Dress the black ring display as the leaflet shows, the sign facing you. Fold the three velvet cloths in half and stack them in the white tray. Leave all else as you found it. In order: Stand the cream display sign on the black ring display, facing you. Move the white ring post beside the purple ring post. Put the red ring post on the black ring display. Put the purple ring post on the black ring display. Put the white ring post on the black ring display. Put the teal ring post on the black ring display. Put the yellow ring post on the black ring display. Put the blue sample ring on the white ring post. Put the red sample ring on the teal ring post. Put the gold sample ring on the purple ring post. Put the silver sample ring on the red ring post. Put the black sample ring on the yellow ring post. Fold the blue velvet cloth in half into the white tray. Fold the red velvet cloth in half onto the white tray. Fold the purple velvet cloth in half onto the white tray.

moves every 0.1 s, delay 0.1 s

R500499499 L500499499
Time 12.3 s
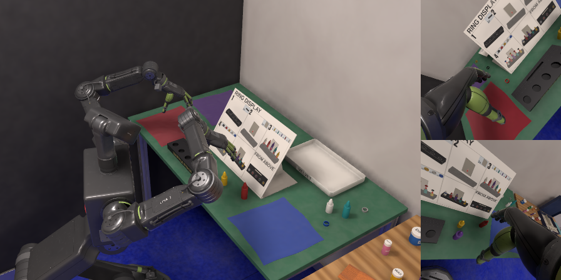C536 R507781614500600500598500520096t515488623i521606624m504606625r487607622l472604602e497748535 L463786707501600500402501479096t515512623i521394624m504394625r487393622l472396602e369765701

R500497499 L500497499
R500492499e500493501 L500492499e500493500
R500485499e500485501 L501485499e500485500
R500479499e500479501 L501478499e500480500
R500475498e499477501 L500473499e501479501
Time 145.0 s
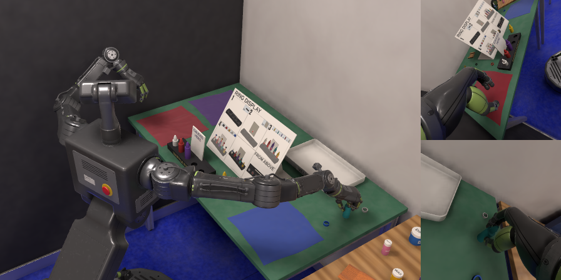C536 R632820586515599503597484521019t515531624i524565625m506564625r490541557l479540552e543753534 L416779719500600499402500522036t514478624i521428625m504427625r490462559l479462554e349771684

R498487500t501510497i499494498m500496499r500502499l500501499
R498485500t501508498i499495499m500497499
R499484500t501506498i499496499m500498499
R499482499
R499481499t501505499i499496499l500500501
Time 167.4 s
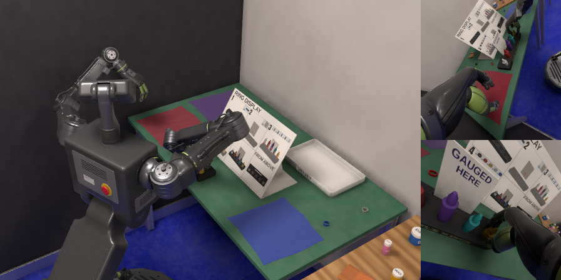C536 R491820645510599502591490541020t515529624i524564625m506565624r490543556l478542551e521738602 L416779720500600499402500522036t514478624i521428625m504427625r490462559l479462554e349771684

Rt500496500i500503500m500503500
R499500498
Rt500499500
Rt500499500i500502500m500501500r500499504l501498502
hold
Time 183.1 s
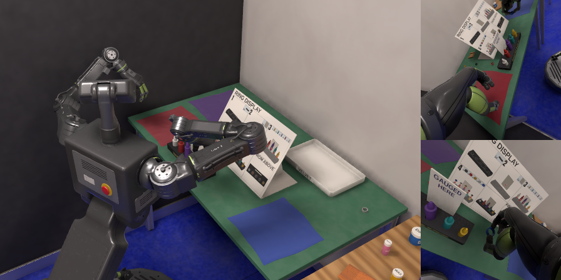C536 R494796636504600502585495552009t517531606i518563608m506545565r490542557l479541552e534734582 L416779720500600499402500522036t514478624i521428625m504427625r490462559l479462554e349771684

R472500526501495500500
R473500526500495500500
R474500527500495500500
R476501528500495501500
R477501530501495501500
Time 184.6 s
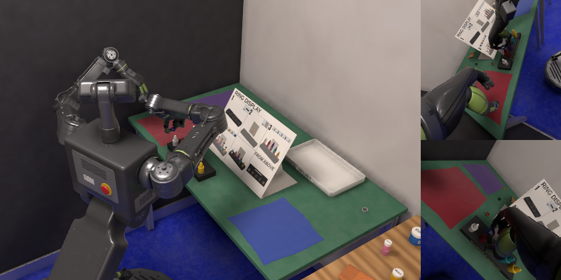C536 R461801685501600500567499574009t517530606i518563607m506545565r490542557l479541552e503742617 L416779720500600499402500522036t514478624i521428625m504427625r490462559l479462554e349771684

R500511514e495526505
R502514508e496525504
R503515503e497519502
R503514501e497512502
R503512500e497508502
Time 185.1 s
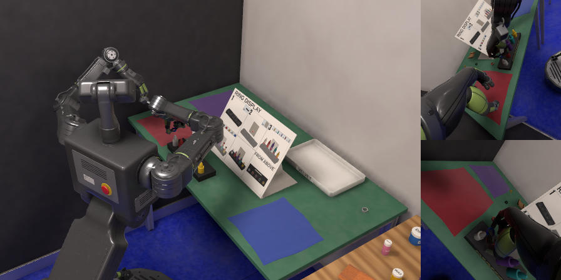C536 R461808692500600500564501577009t517530606i518563607m506545565r490542557l479541552e501754619 L416779720500600499402500522036t514478624i521428625m504427625r490462559l479462554e349770684

R502509500e497506502
Re498504501
R501500498 Le502502501
hold
hold
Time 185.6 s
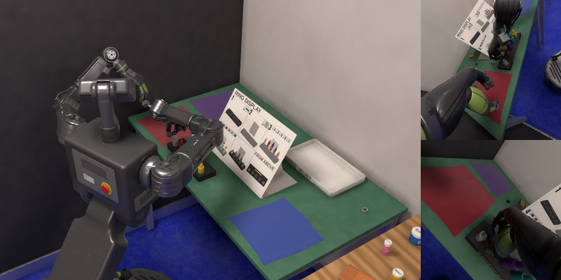C536 R462812693500600500564500577009t517530606i518563607m506545565r490542557l479541552e501757619 L416779720500600499402500522036t514478624i521428625m504427625r490462559l479462554e348770684

hold
hold
hold
R501499498
hold
hold
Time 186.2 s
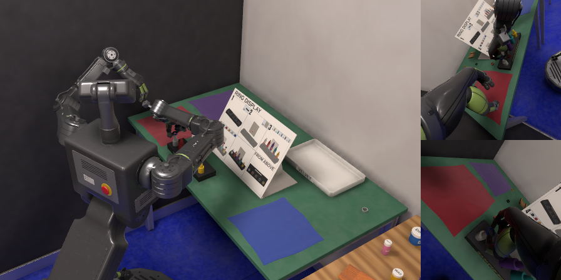C536 R463812692500600500564500577009t517530606i518563607m506545565r490542557l479541552e502758618 L416779720500600499402500522036t514478624i521428625m504427625r490462559l479462554e349771684

hold
R501500499
R501502499
R500505498
R500506498
R500506498e497511501
R500506499e498512500
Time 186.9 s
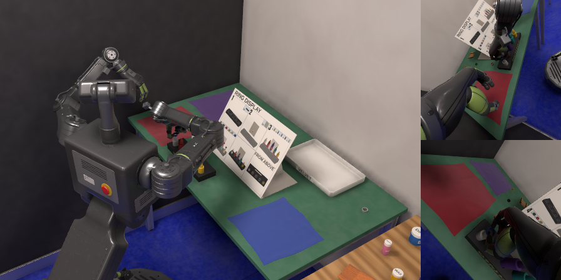C536 R463814692500600500564500577009t517530606i518563607m506545565r490542557l479541552e502759618 L416779720500600499402500522036t514478624i521428625m504427625r490462559l479462554e349771684

R501506499e498510500
R500505499
R500505499
R500506498
R500504498
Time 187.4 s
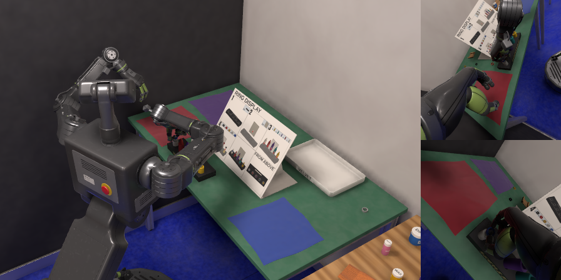C536 R463818692500600500564500577009t517530606i518563607m506545565r490542557l479541552e501763618 L416779720500600499402500522036t514478624i521428625m504427625r490462559l479462554e349771684

R501502499
hold
hold
R500499498
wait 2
Lt500504501i500495501m500504498
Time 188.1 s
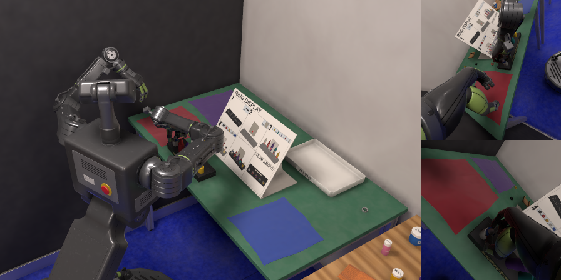C536 R463820692500600500564500577009t517530606i518563607m506545565r490542557l479541552e501764618 L416779720500600499402500522036t514478624i521428625m504427625r490462559l479462554e349771684

Lt500514502i498486502m500517487r500500501
Lt501525501i496476501m501528468r500499503l500500501
Lt501527498i495476498m502522459l500499503
Lt501520497i496483497m502510466r500498505l500500503
Li498492497m501502485
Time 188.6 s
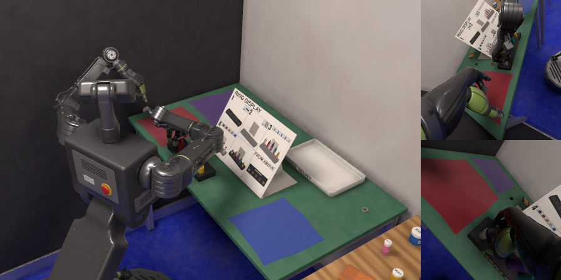C536 R463820692500600500564500577009t517530606i518563607m506545565r490542557l479541552e501764618 L416779720500600499402500522062t515506625i517401626m506456586r491462562l479462556e349771684

Lm500501494l500500502
Lm500500497
Lr499499501l500499501
Rt500502499i501497499
Rt500501500i500499500
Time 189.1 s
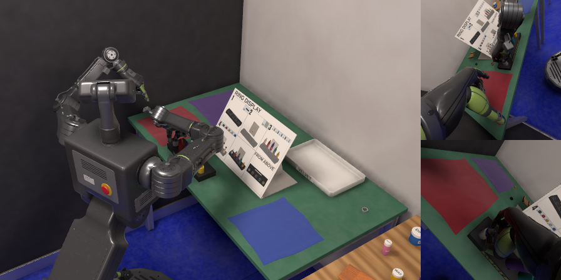C536 R463820692500600500564500577009t517530606i518563607m506545565r490542557l479541552e501764618 L416779720500600499402500522072t515512623i515395624m506456574r490460566l478462559e349771684

Rt500498500i500502500
Rt500496502i499504500
Rt499495500i499504499
Rm500500501r500500501l500500501
Rt500498499i500502500m500499505r500499504l500499504
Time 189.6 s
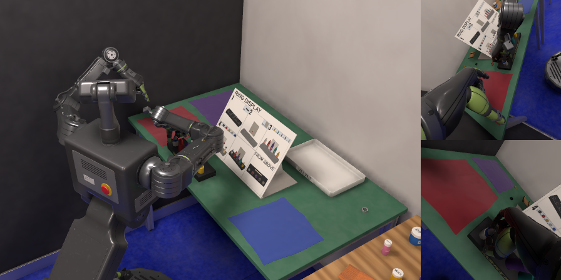C536 R463820692500600500564500577015t517526607i517568607m506545565r490542557l479541552e501764618 L416779720500600499402500522072t515512623i515395624m506456574r490460566l478461559e349771684

Rm500499507l500499503
Rm500499506r500500504l500500503
Rm500500504r500501503l500500502
Rm500500503r500500502
Rr500500502l500500502
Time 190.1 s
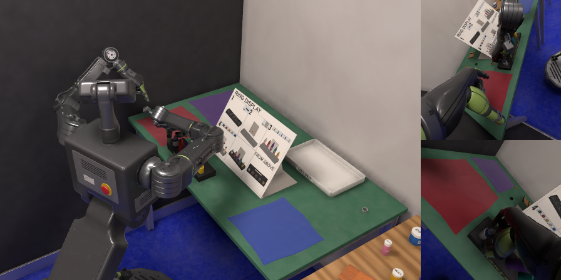C536 R463820692500600500564500577017t517525606i517569607m506543573r490542563l478540557e501764618 L416779720500600499402500522072t515512623i515395624m506456574r490460566l478461559e349771684

hold
Rr500499501l500500501
Rr500499501
Rl501499501
Rr500499501
Lt500499501i500502501
R500497499 L501499498t500488501i500517499
R500494499 L502499498i500518498
R500490499 L504500498501499500500t500487501i500513494
R500487498 L506500499i501512484
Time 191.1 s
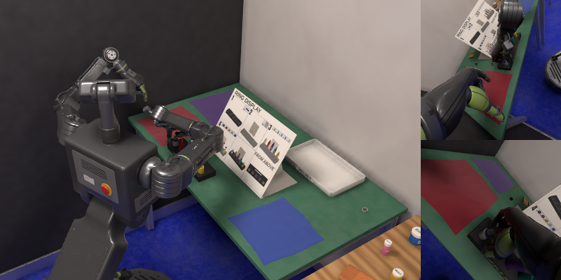C536 R463819692500600500564500577017t517525606i517569607m506543574r490540566l479540559e501763618 L416779720500600499402500522056t515504625i515410624m506456574r490460566l478461559e349771684

R500486498 L507501499501499500500t500496497i501511486
R500485499 L507500499501499500500t500494493i501510491
R500483498 L506501498501499500500t501489485i500502498
R498480496 L506500498502499500500t501489484i500504499
R497477493 L507501498t501490489i500503500
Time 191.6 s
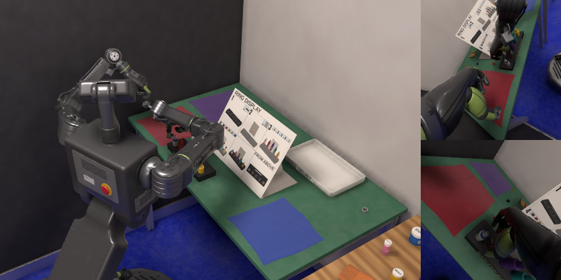C536 R463812692500600500564500577017t517525606i517569607m506543574r490540566l479540559e502759618 L419780720500600501402500520034t516490618i517426608m506456574r490460566l478461559e350771685

R495474491 L507500498501499500500t499497499i500501500
R497475485500502499500 L507501498501499499500t500498499i501505499m500500499r500500499
R499478477501504498500 L508501498501499499500t500497499i500501500m499500500r501500500
R503482469502506498500e510483494 L511503498501498500500t500499498i500501499m500500499
R507486464502507499500e515479490 L517504497502497500500t501493497i501505498m500500497r500500497l501499498
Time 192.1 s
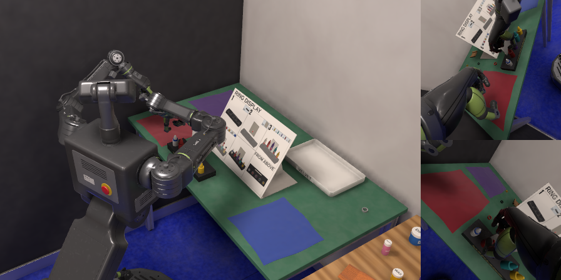C536 R461799686501600501566499575017t517525606i517569607m506543574r490540566l479540559e504753617 L423782720501600503402500518022t516480607i517431607m506456574r490460566l478461559e352772685

R513490462501506499500e516478488 L522506497502497500500t500499499i500501500m501500500r499500500l501500500
R518494463500506499500e518478485 L526507496502497500500t501499500i500497501l500500501
R521497465499506499500e519478483 L528508496502496500500m500500502r500500502
R522498465499506499500e519484482 L528509496502496499500
R522498465500505500500e519485480 L527509496501496499500
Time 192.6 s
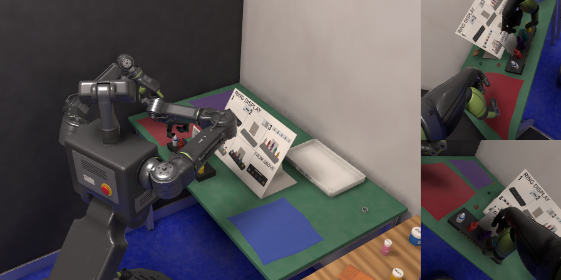C536 R468795667503600503574495567017t517525606i517569607m506543574r490540566l479540559e514741610 L435786719500600506401500512020t517477606i517429607m507457574r490460566l478461559e358775686

R522498465500505500500e517479478 L527509496501496500500
R523497466500505499500e515473476 L528508496502496499500
R525497467499504499500e517481474 L528509496502496499500
R527497469498503500500e519492472 L528508496502496499500
R529496471499503500500 L528508496502496500500
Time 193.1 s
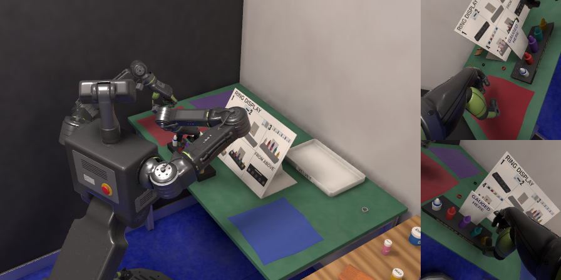C536 R480794649505600503580494560017t517525606i517569607m506543574r490540566l479540559e523731597 L450791717501600508400501505020t517477606i517428607m506456574r490460566l478461560e367778687

R529497472499503499500 L528509496502496500500
R529496472499503499500 L528508496502496499500
R529496471498503499500 L528508496502496499500
R529497471498503499500 L528509496502496500500
R529497472 L525509496502496500500
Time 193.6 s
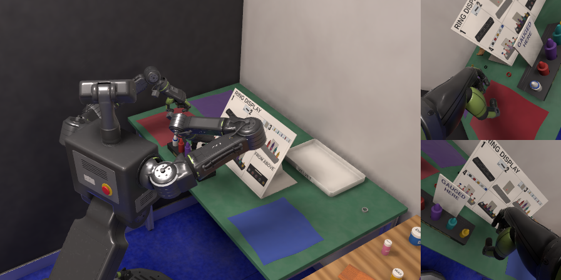C536 R496793634505600501583495556017t517525606i517569607m506543574r490540566l479540559e535730578 L465796716501599510400501497020t517477606i517428607m506456574r490460566l478461560e378780686

R530496474499502499500 L521510496502497499500
R531496475 L516511495501498499500
R532496477499501499500 L511512495501498500500
R533495479 L509513495
R533495479499500500500 L508513496500499500500
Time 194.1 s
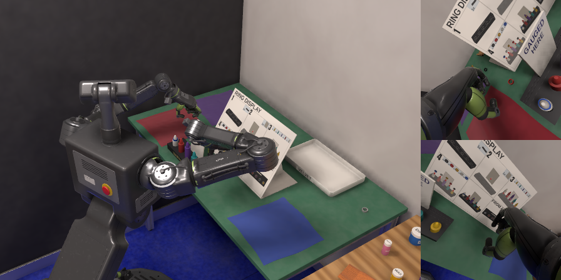C536 R513791621506600499585495553017t517525606i517569607m506543574r490540566l479540559e542734554 L476802714500599512400501492020t517477606i517428607m506456574r490460566l478461560e386782685

R533496479499500500500 L508513496500499499500
R533496479499500499500 L507513496500498499500
R533496479499500499500 L507514496
R534495480499500499500 L507513496500499500500
R534495480499500499500 L508513496501499500500
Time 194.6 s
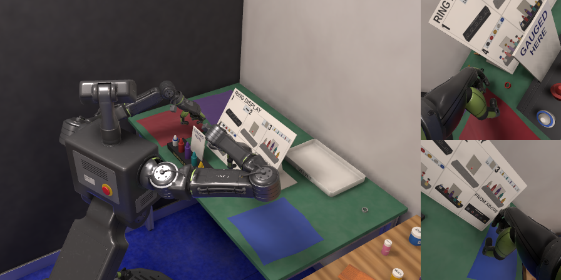C536 R531789609507600497584496553017t517525606i517569607m506543574r490540566l479540559e541742528 L480810713500599512401502489020t517477606i517428607m506456574r490460566l478461560e389786683

R533495479499501499500 L508513496501498500500
R533495479499501499500 L507513496
R533495480499500500500 L507513496500499500500
R528496482499500500500 L506511496
R521497486499500499500 L505508497500499499500
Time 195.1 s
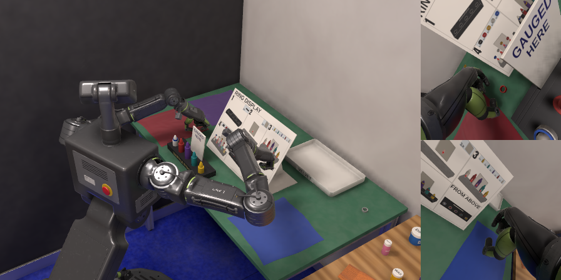C536 R549787598507600495585496553017t517525606i517569607m506543574r490540566l479540559e536749511 L485818711499599513401501487020t517477606i517428607m506456574r490460566l478461560e392789681

R512497492 L502504499
L500502500
hold
hold
hold
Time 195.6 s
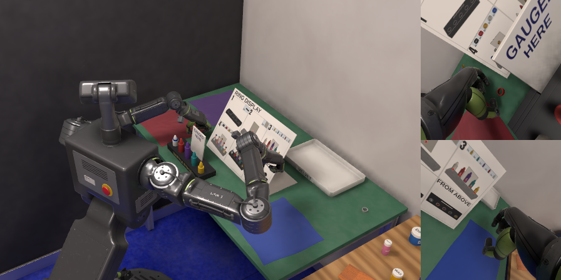C536 R556787594508600494585496553017t517525606i517569607m506543574r490540566l479540559e534751508 L487821710500599513401502486020t517477606i517428607m506456574r490460566l478461560e393790680

R499499499
L499499499
L500502499
L500507498
L501512497
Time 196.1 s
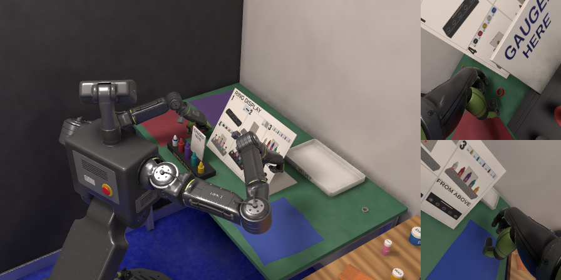C536 R556787594508600494585496553017t517525606i517569607m506543574r490540566l479540559e534751507 L487821710500599513401502486020t517477606i517428607m506456574r490460566l478461560e393791680

L503514497
L503514497500500500500
L501513498
L500509499
L499505499
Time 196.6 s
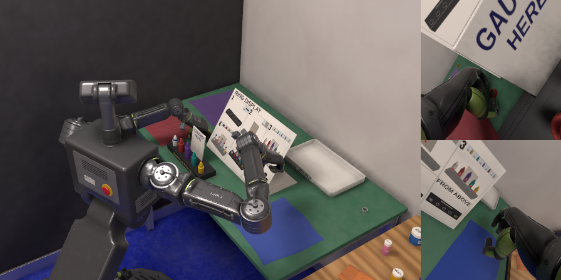C536 R556787594508600494585496553017t517525606i517569607m506543574r490540566l479540559e534751507 L489829708500599512401502486020t517477606i517428607m506456574r490460566l478461560e394794678

L499503500
L499503500
L499503500
hold
L499500499
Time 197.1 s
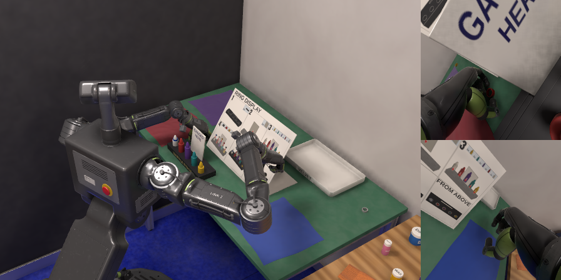C536 R556787594508600494585496553017t517525606i517569607m506543574r490540566l479540559e534751507 L489831709500599512401502486020t517477606i517428607m506456574r490460566l478461560e394795677

hold
hold
L498499500
L498499501
L497499502
L497500502
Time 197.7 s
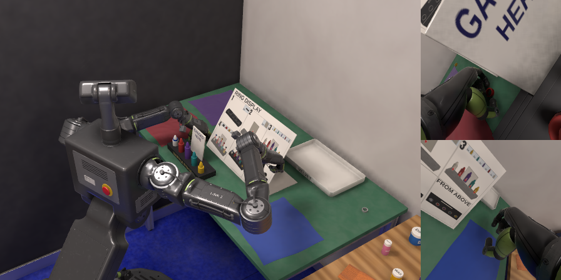C536 R556787594508600494585496553017t517525606i517569607m506543574r490540566l479540559e534751507 L489832709500599512401502486020t517477606i517428607m506456574r490460566l478461560e394795677

hold
L499500499
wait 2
Li499500500
Lt500495500i500506500
Li501510500
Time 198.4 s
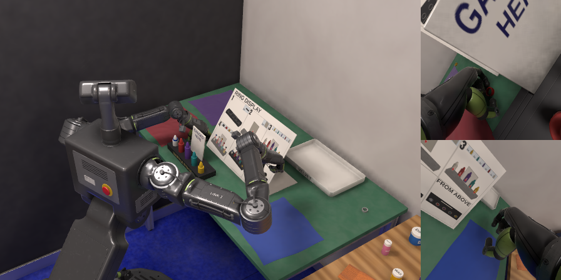C536 R556787594508600494585496553017t517525606i517569607m506543574r490540566l479540559e534751507 L488832709500599512401502486020t517477606i517428607m506456574r490460566l478461560e394795677

Li500505500
Li500505500
Lt500499500i500503500
Lt500498500
Lt500496500
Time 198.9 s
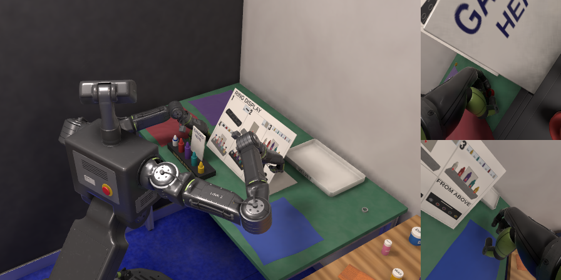C536 R556787594508600494585496553017t517525606i517569607m506543574r490540566l479540559e534751507 L488832709500599512401502486011t517472606i518437608m506457574r490460566l478461560e394795677

Lt500500499i500501500
Lt501498499i501503499m500500499r500500498l501500499
Li501504498m500500497r500500497l501500497
Lt501497499i501504498r500500497
Lt500498499i500503499m500500497r500500497l501500497
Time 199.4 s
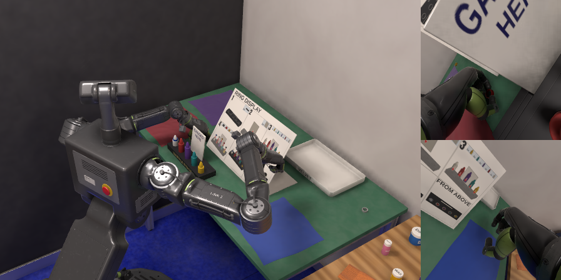C536 R556787594508600494585496553017t517525606i517569607m506543574r490540566l479540559e534751507 L488832709500599512401502486009t518471606i518438607m506457573r490460565l479461558e394795677

Lt499499499m500500497r500500497
Lm500500497r500499498l500499498
hold
hold
L499498500
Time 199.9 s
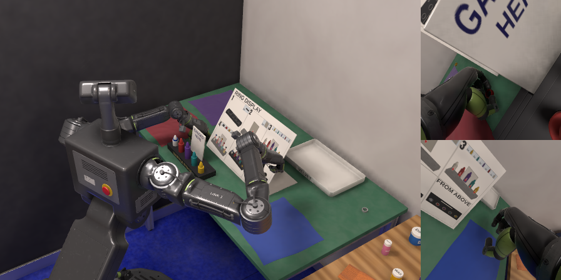C536 R556787594508600494585496553017t517525606i517569607m506543574r490540566l479540559e534751507 L488832709500599512401502486008t518470606i518438608m506456568r490459561l479460555e394795677

L499496500
L499494500
L499492500
L499492500
L499492500
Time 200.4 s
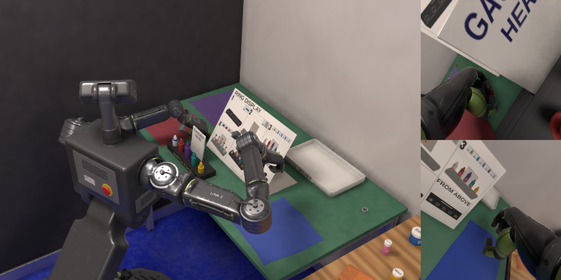C536 R556787594508600494585496553017t517525606i517569607m506543574r490540566l479540559e534751507 L488830709500599512401502486008t518470606i518438608m506456568r490459561l479460555e394794677

L499491500
L499491500
L499493500
L498495500
hold
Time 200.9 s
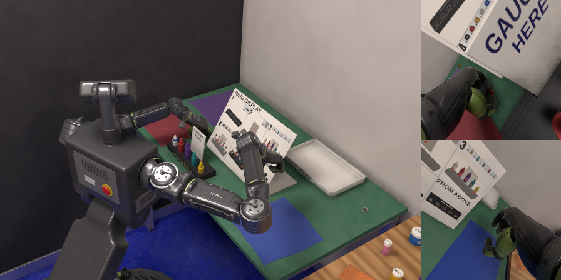C536 R556787594508600494585496553017t517525606i517569607m506543574r490540566l479540559e534751507 L488826709500599512401502486008t518470606i518438608m506456568r490459561l479460555e394793678

hold
hold
L499501500
L499503500
L499506499
L499507499
